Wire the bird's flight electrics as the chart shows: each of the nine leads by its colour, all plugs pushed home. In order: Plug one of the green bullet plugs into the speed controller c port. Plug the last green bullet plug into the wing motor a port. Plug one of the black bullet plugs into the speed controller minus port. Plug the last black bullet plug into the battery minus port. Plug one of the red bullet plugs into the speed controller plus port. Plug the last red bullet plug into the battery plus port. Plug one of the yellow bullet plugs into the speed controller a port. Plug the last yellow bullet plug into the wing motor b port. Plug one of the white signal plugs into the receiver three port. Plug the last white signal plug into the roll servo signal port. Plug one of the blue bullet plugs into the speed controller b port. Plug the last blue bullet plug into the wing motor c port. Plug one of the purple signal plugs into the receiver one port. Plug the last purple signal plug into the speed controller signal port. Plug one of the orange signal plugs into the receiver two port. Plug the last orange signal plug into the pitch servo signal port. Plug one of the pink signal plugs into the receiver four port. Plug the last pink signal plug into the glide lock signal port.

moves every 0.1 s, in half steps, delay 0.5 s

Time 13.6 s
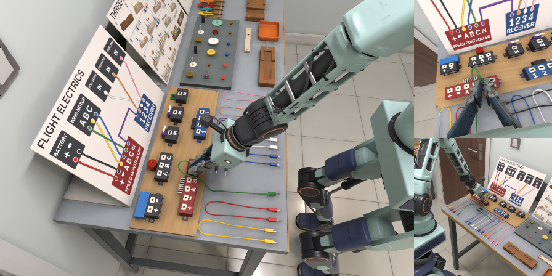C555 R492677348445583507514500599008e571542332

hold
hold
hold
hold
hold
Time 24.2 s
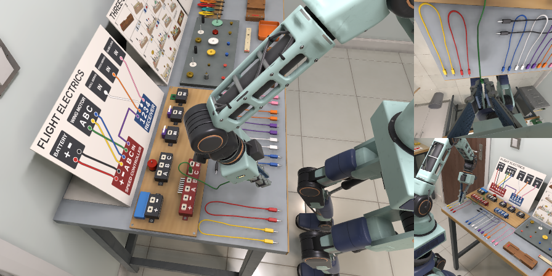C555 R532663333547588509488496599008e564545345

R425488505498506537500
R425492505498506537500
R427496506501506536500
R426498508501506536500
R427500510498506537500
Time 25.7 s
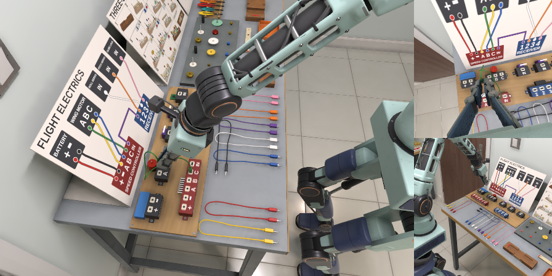C555 R473656342454588507511498599008e573538343

R502508501
hold
hold
hold
hold
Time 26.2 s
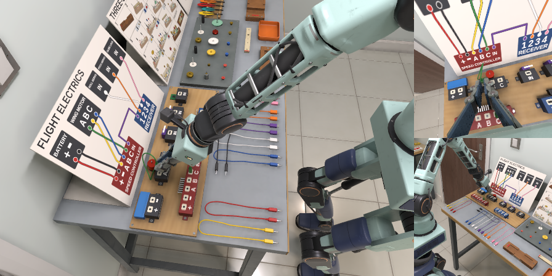C555 R470672348444582507514500599008e565546337

R499504497
R500508496
R500510496
R500508500
R499510502
R502510501
R502512501
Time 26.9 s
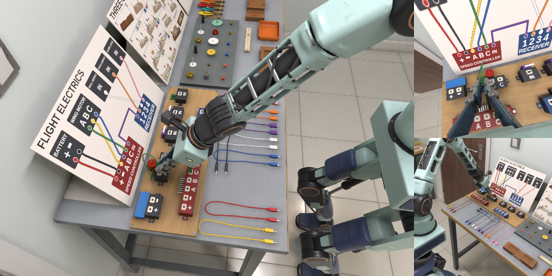C555 R470674348444583508514500599008e564547337

R500514500
R500516500
R501518498
R501518498
R501522498
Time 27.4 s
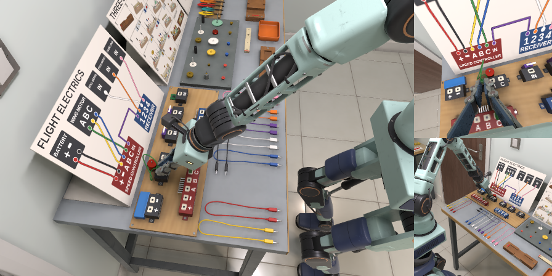C555 R470676348444582508514500599008e563548336

R500526500
R500528500
hold
hold
R501512498
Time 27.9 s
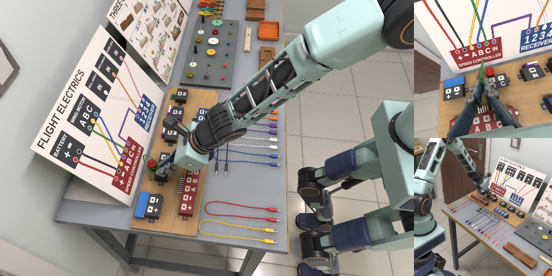C555 R470677348443582508514500599008e562550334

R501504498
R501500498
R501498498
hold
hold
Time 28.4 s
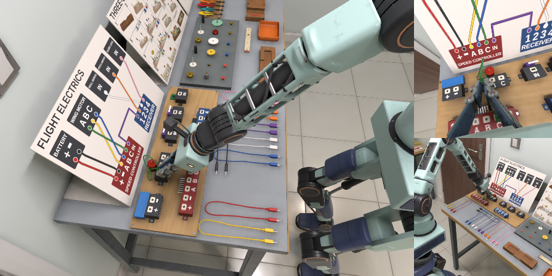C555 R470678348443582508514500599008e561551334

R503498499500500500510
R503498499500500500505
hold
hold
hold
hold
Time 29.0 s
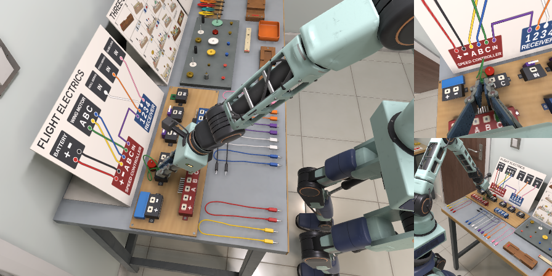C555 R470678348444582508514500599008e561550335

R500498500
R502490501
R504480500
R510470498
R512462499496502498511
R511458501494506495500
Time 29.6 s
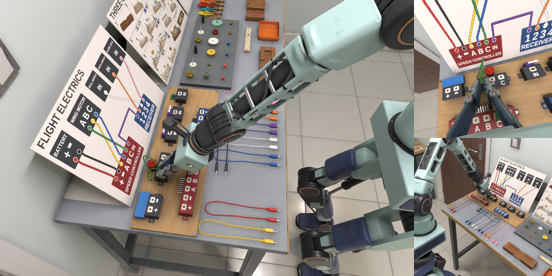C555 R471678347444582508514500599013e562550334

R509458504487512490500
R510462502481516484500
R512468508478518481500
R513472506476520480500
R517474506474520479500
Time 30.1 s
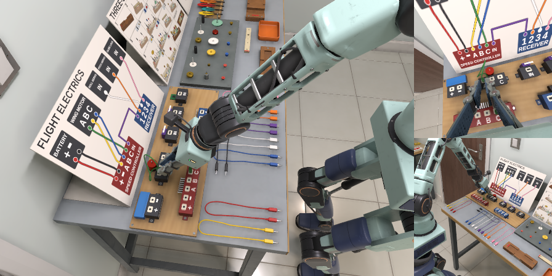C555 R472672347444583507514501599014e566545337

R519476507473520481500
R522480510475520482500
R524484511476520480500
R526486510474520479500
R526490510474520479500e503508546
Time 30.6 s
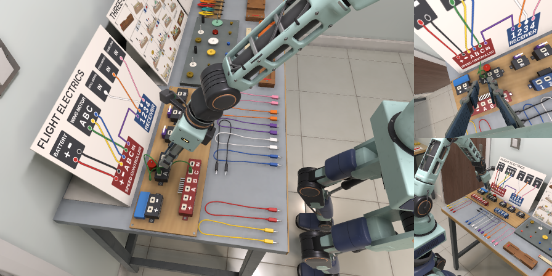C555 R476662348457590500530514594024e570540353

R527494513475520482500
R529498513475518482500
R529500513476518480500
R527504513476520480500
R530508512476520480500
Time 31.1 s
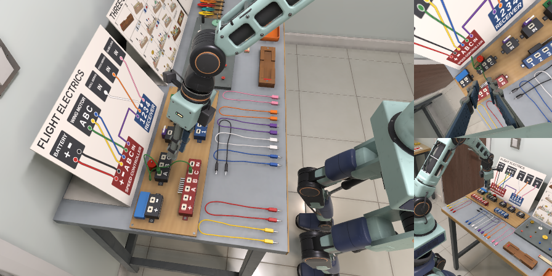C555 R482656351473595485551527582024e572539365

R530508512476520480500
R527512513476520480500
R527516513476520480500
R527518513475520482500
R525520512475520482500
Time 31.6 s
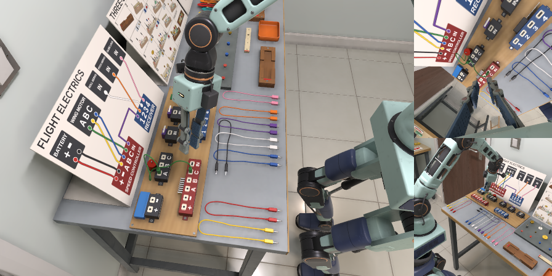C555 R490656354486594467570532563024e572542375

R524524511476520480500
R524526511476520480500
R522528510476520480500
R518528508476520480500
R516532508476520480500
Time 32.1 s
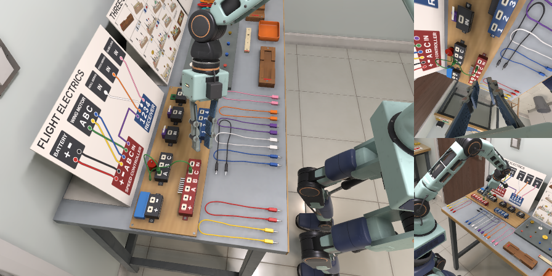C555 R497659357495586449586530541024e571547385

R515532507475520482500
R513532506475520482500
R511534505476520480500
R507536503479516484500
R505538503485512489500
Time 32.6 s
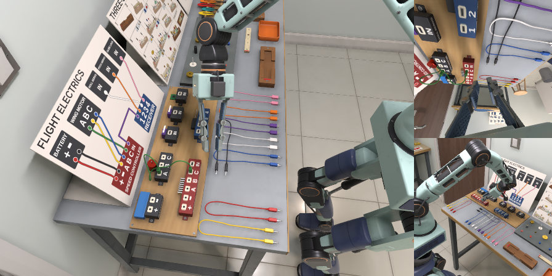C555 R503666360498573431597519517024e569557396

R504530502492508494500
hold
R500502500
hold
hold
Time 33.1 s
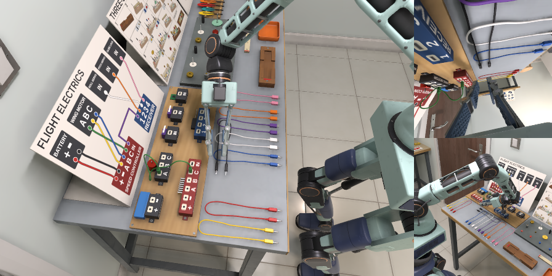C555 R506675362496556417600503497024e566571406

R498514495501502498492
R498526490501504498500
R498528490
R501524494
R499520497
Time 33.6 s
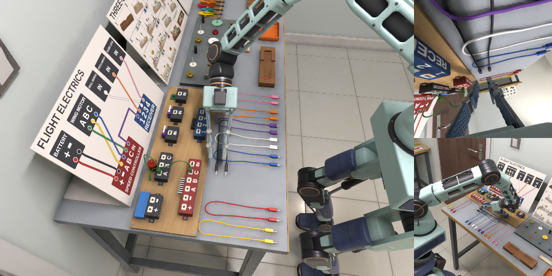C555 R507679362494553415600500493024e566575408

R500514500
R500508500
hold
R500500500
R500500500502500501484
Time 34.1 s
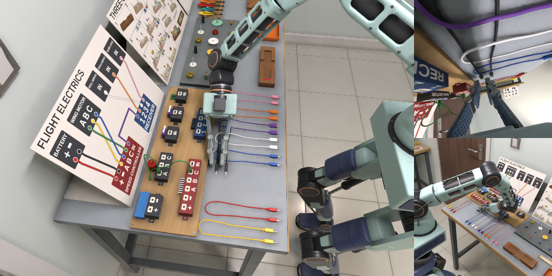C555 R507685360493553416600499492016e564578409

hold
R500500500500500500500
hold
hold
hold
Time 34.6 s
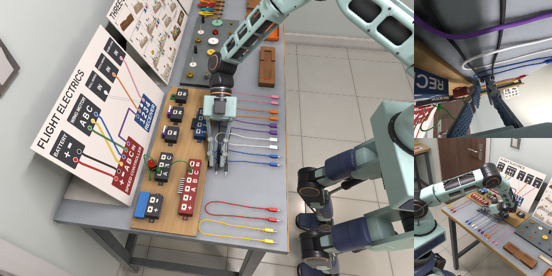C555 R507687360493553416600499492016e564580409

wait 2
R498484499508494506500
R495468496515486511500
R493462492521482516500
R492468490523480517500
R489470491523480517500
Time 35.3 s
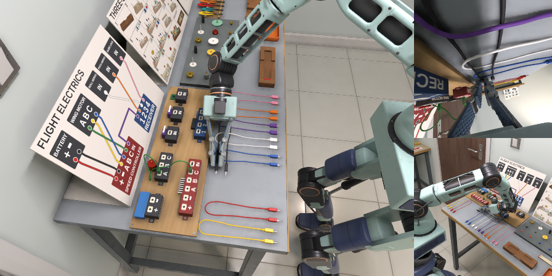C555 R506687360493554416600500492008e564580409

R488470488523478517500
R489470486523478517500
R488472483522480519500
R488474483522480519500
R488476483523478517500
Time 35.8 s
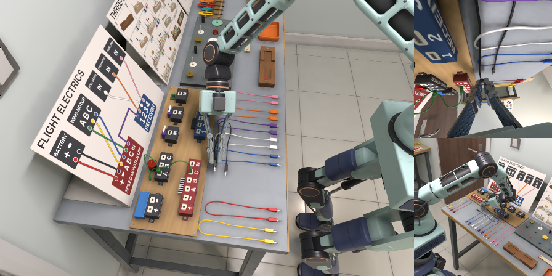C555 R505679358497566425599513507008e565568402

R485476480523480517500
R485476480523480517500
R487478481523480517500
R486480478525480518500
R487482476524480520500
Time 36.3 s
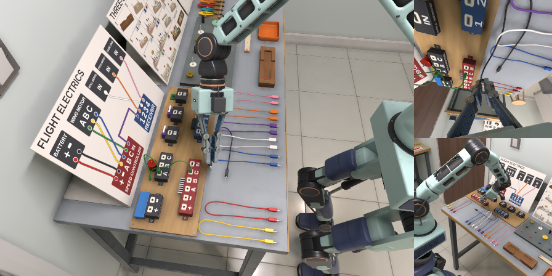C555 R502671354497580440592526530008e567556391

R487484476522480519500
R486486478523480517500
R485488475523480517500
R486490474523480517500
R487492476523480517500
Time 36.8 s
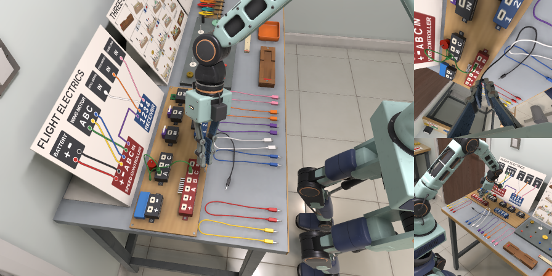C555 R498665348492591459579531553008e569546379

R485494475524478520500
R488498474524478520500
R488500474525480518500
R487504476523480517500
R489508477523480517500
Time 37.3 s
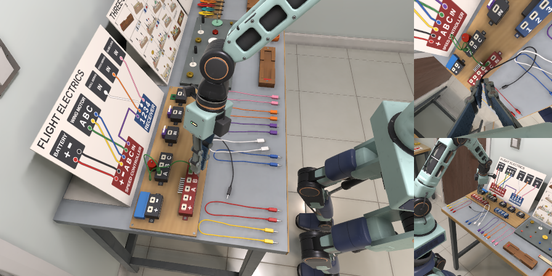C555 R494662342483596476561529574008e573539367

R492512479524480520500
R492516479524480520500
R495520482525480518500
R500526487525480518500
R501526487523482517500
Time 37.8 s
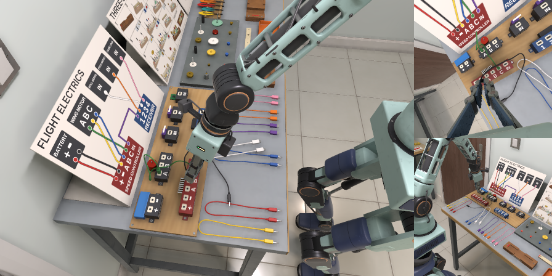C555 R490662335469595492540520589008e575536354

R502528492516486514500
R500528496509492509500
R500520500
hold
hold
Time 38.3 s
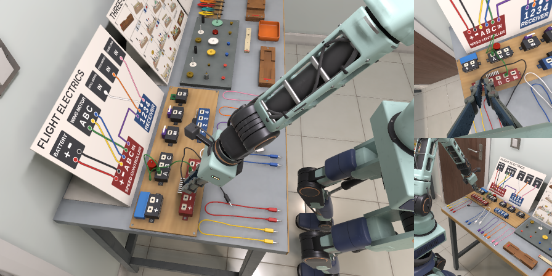C555 R489668330453588505519505598008e577537333

hold
hold
hold
hold
hold
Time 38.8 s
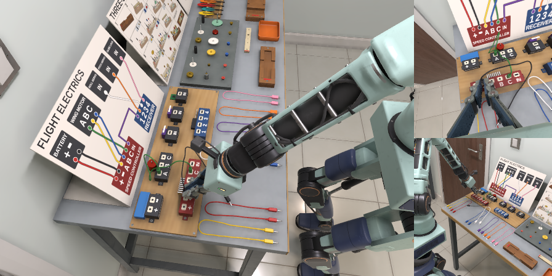C555 R489673329448585507514500599008e577542320

hold
hold
hold
hold
hold
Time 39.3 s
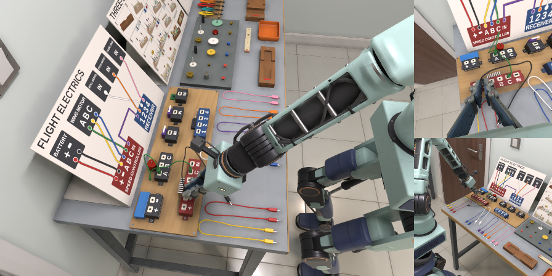C555 R489673329448585507514500599008e577542320

R501506498
R501510498
R501510498
R500510500
R500510500
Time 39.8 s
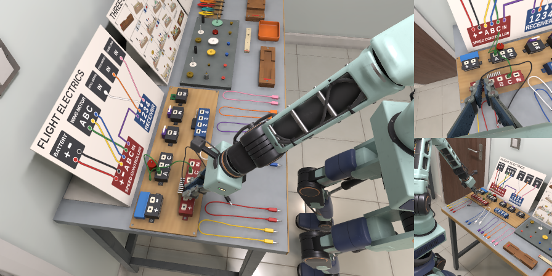C555 R489673329448585507514500599008e577542320

R500510500
R500512500
R500514500
R500516500
R500516500
